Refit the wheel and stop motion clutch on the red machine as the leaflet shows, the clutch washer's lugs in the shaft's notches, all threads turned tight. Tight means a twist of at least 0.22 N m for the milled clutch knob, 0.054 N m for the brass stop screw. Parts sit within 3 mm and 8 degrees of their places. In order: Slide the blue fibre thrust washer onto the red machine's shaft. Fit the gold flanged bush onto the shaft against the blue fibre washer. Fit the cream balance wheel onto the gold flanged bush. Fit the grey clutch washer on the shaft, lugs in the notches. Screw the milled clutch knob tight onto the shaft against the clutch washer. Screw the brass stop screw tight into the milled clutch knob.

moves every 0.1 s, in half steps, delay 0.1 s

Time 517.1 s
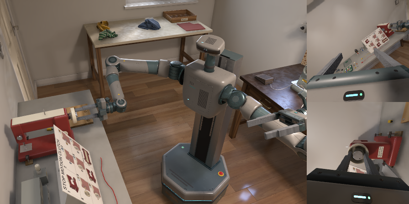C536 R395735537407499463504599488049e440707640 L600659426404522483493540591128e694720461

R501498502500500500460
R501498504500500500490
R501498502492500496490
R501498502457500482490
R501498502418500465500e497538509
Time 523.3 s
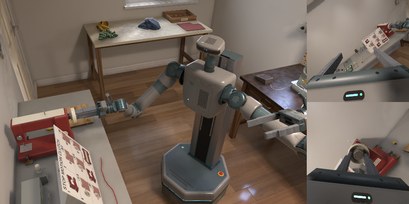C536 R395735536407499463480586548049e474791624 L600659426404522483493540591128e694720461

R499500504640500556500e410396573
R499500504638500557500
R497500505638500557500
R497500505638500557500e440398542
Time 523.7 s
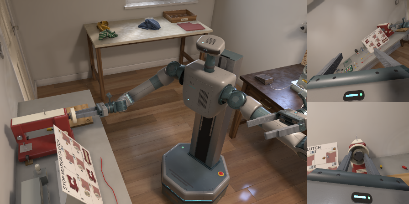C536 R395735536407499463464520591049e460775637 L600659426404522483493540591128e694720462

R499500504638500557500
R499500504638502557500
R499500504638502557500e458410520
R499498504640502556500
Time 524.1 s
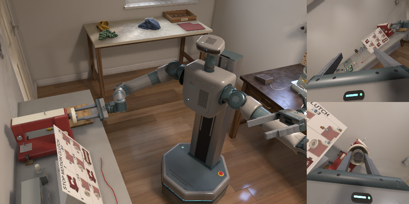C536 R395735537407499463470442576049e451760643 L600659426404522483493540591128e694720461

R499498504640500556500
R499498504640500556500
R499498504638500557500e477424505
R499500503638500557500
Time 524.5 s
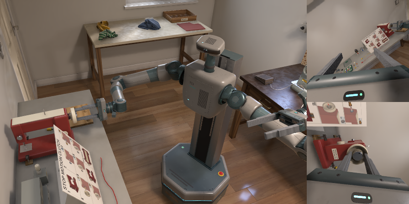C536 R395735537407499463496401512049e446747645 L600659426404522483493540591128e694720462

R499498503638500557500
R499500503638500557500
R499498504638500557500e486432494
R501498504638500559500
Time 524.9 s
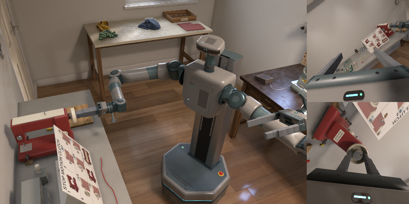C536 R395735537407499463524423441049e443736646 L600659426404522483493540591128e694720461

R501498502640500558500
R501498502640500558500
R499498503638502557500e491436486
R499498504638502557500
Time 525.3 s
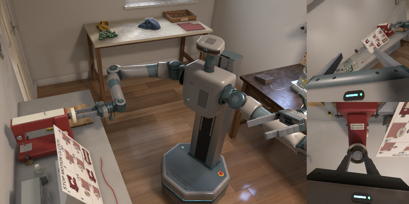C536 R395735537407499463537495407049e441726645 L600659426404522483493540591128e694720461

R499498504638500557500
R501500502638500557500e494432481
R501500502638500557500
R501498502633500554500
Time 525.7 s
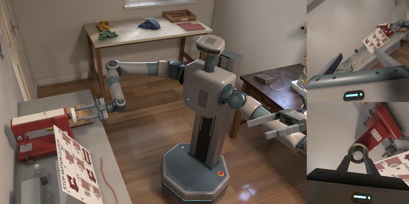C536 R395735537407499463526570433049e440716643 L600659426404522483493540591128e694720461

R499498504597502540500
hold
R499498504524500509500
hold
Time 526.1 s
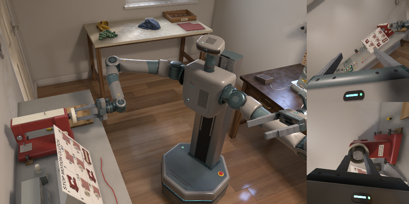C536 R395735537407499463505599484049e440707640 L600659426404522483493540591128e694721461

hold
hold
R501498502498500501460
R501498502498500501460
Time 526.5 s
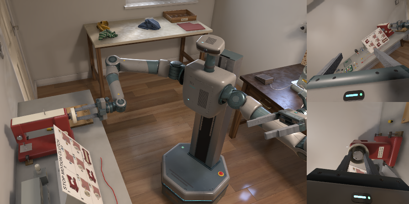C536 R395735537407500463504599488049e440706640 L600659426404522483493540591128e694721461

R501500502500500500460
R501498502500500500490
R501498502492500496490
R501498502458500482490
R501498502420500467500e499538509
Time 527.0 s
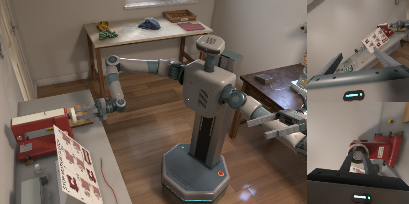C536 R395735537407499463504599487038e440707640 L600659426404522483493540591128e694720461

R501498502389500454500
R501498502374500448500
R501498502367500446500
R501498502367500444500e504562513
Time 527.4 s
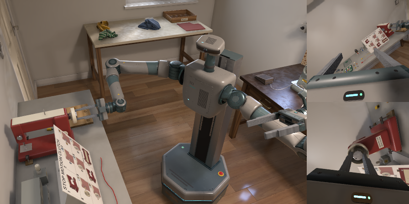C536 R395735537407500463523578442038e440714642 L600659426404522483493540591128e694720461

R501498502365500445500
R501498502365500445500
R501498502365500445500e507560510
R501498502365500446500
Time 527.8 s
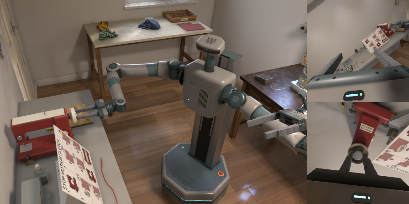C536 R395735537407500463537510407038e441724644 L600659426404522483493540591128e694720461

R501498502367500446500
R500498500367500446500
R500498500365500445500e513560500
R500498500365500445500
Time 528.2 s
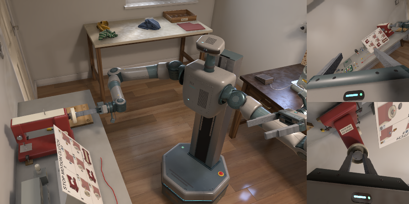C536 R395735537407500463528436428038e442734645 L600659426404522483493540591128e694720461

R500498500365500445500
R500498500365500445500
R500498500365498445500e523572495
R500498500365498446500
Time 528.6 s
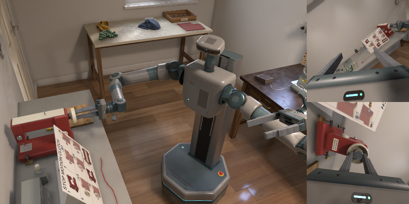C536 R395735537407500463503400493038e445744645 L600659426404522483493540591128e694720461

R500498500365500446500e527572487
R500498500365500446500
R500496500365500445500
R500496500365500445500
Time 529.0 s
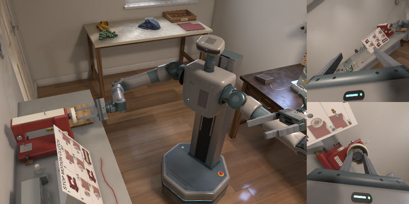C536 R395736537407500463476424561038e449755644 L600659426404522483493540591128e694720461

R500496500365500445500e548590468
R500496500365500445500
R500496500367500446500
R500496500367500446500e570596444
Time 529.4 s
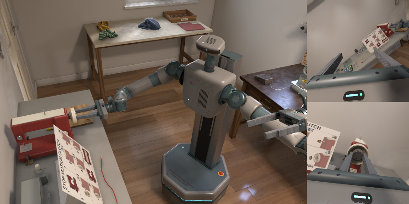C536 R395736537407500463463494593038e456770640 L600659426404522483493540591128e694720461

R500496500365500445500
R500496500365500445500e584592423
R500496500365500445500
R500496500365500445500e597580404
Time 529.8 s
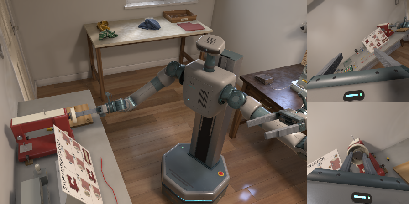C536 R395736537407500463472567569038e468785630 L600659426404522483493540591128e694720461

R501496502365500445500
R501496502365500445500e610558383
R501496502367500444500
R501496502367500446500e612530372
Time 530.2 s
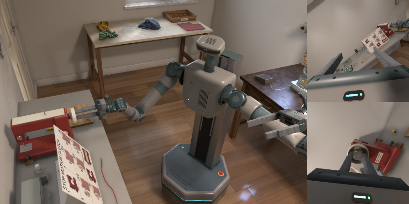C536 R395735537407500463498600504038e484797614 L600659426404522483493540591128e694720462

R501498502377500449500
R501498502391500455500e592502387
R501498502410500462500
R501498502425500469500e560490420
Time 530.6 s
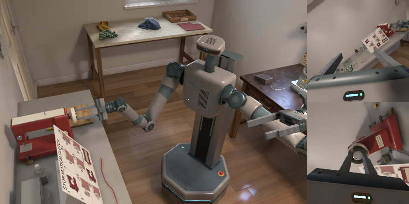C536 R395735537407500463523577441039e500801595 L600659426404522483493540591128e694720462

R501498502439500473500
R501498502449500478500
R501498502454500481500e535486453
R501498502461500483500
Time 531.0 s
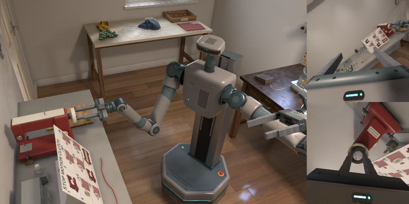C536 R395735537407500463533546418038e508800584 L600659426404522483493540591128e694720462

R501498502471500488500
hold
hold
hold
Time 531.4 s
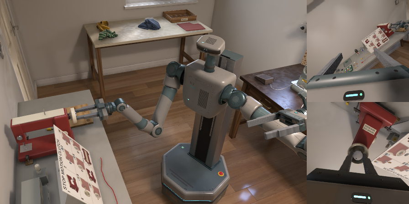C536 R395735537407500463535530411039e512798579 L600659426404522483493540591128e694720461

hold
R501498502497500499510
hold
hold
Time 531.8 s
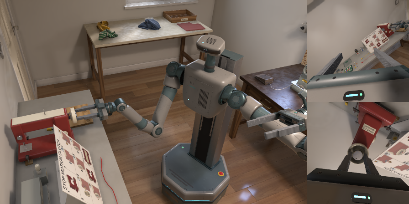C536 R395735537407500463535529411048e512798579 L600659426404522483493540591128e694720461

hold
R501498502522500510500
R503498503561500527500e453518563
R503498503599500542500
